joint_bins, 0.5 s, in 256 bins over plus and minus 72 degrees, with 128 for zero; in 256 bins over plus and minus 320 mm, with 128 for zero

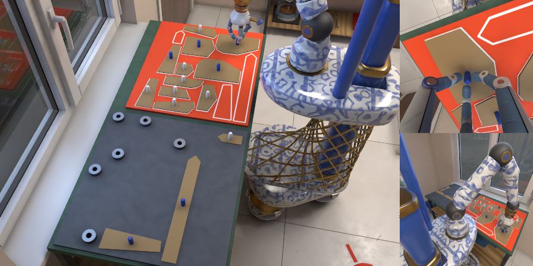R joints 37 32 -1 126 1 22 -82, 350 -222 53, 1 0 -100, 73 68 0, 22, tips 0 -18 146, 17 10 146, -17 10 147. Torso joints 520. Base. Camera 227 1268 1233, 12 -61 -78, -98 -20 0

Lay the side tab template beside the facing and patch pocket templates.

108 118 127 137 130 130 149 54 128 128 128 128 127 128 129 128 128 128 128 128 128
